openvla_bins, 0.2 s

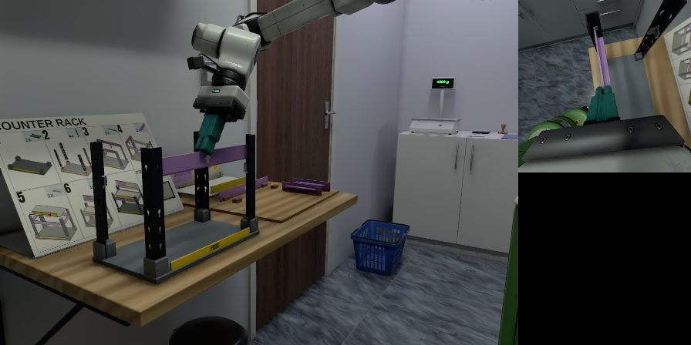R -103 -50 799, -30 91 -28, -83 -10 55, 2. Base. Camera 318, 0 -98 -18

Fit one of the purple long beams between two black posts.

131 129 126 128 128 128 1 128 128 128
